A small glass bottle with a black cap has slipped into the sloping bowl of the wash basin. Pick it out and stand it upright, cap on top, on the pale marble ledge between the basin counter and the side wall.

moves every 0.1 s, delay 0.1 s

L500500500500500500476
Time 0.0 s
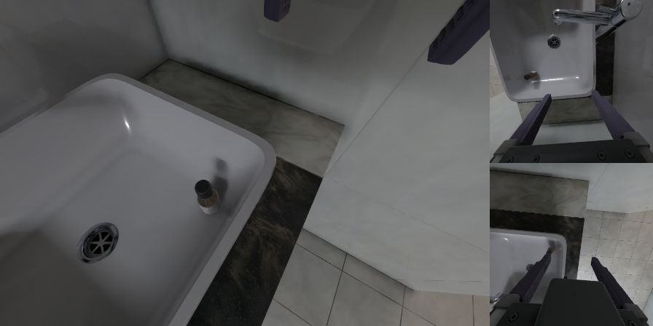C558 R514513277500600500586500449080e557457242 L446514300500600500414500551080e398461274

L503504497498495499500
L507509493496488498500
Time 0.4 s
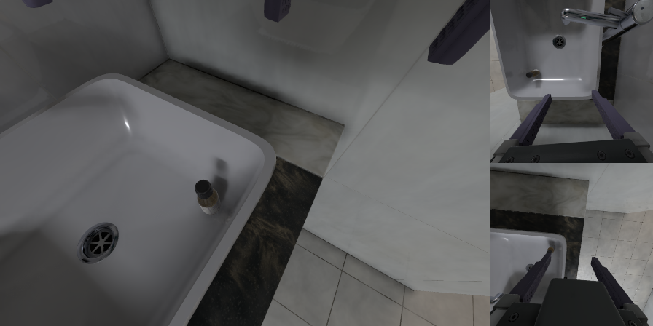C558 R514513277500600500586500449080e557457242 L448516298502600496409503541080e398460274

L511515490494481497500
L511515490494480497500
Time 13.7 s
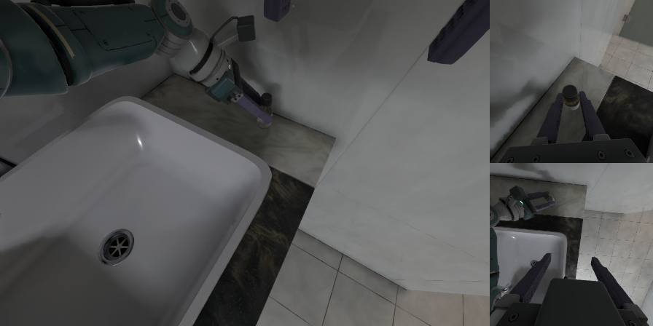C558 R514513277500600500586500449080e557457242 L512575325567574508512500401031e450511273

L500501499
hold
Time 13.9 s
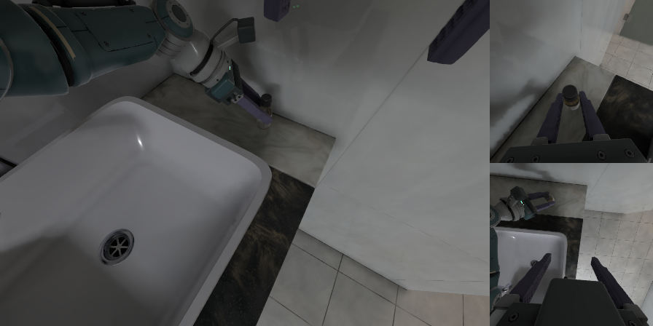C558 R514513277500600500586500449080e557457242 L512576325567574508512500401031e450511273

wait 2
R500503500 L500504500e499502501
R500510500e500511500 L500511500e499509501
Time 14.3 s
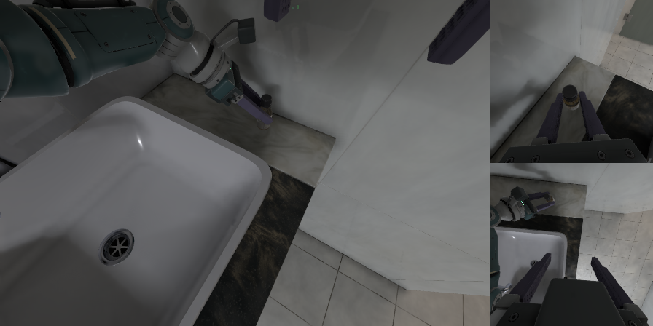C558 R514513277500600500586500449080e557457242 L512576325567574508512500401031e450511273

R500519500e500519500 L500519500e500517501
R500525500e500524500 L500524500e502521501
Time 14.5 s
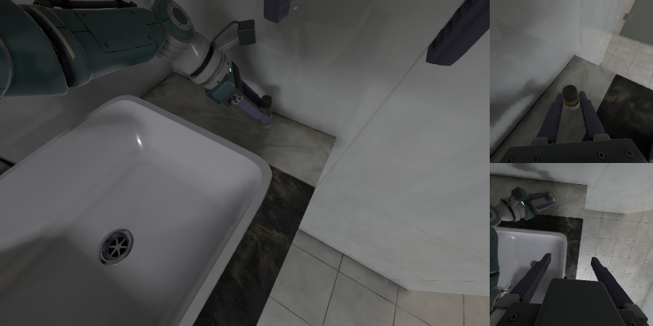C558 R514513277500600500586500449080e557457242 L512576324567574508512500401031e450510273

R500525500e500524500 L500525500e503521501
R500522500e500522500 L500522501e501521501
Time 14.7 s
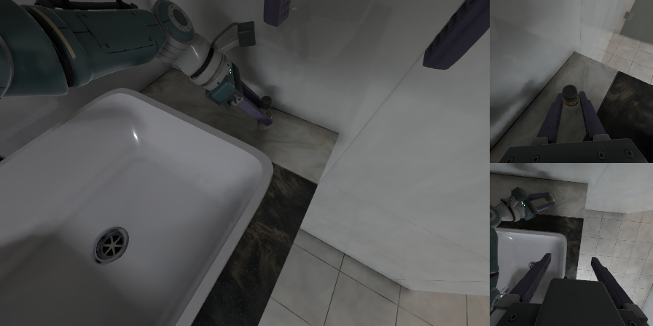C558 R514514277500600500586500449080e557458242 L512577324567574508512500401031e450510273

R500515500e500517500 L500515501e497522499
hold
